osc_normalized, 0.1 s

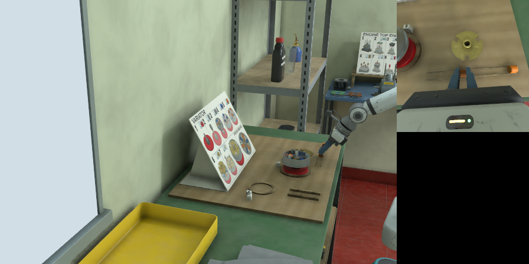R 466 79 42, 57 10 -82, 17 -98 0, 14. Base. Camera -25 1949 799, 48 -81 -34, -86 -51 0

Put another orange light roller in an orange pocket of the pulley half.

[0.005, 0.034, 0.072, -0.031, 0.040, 0.034, 0.81, 0.000, 0.000, 0.000]
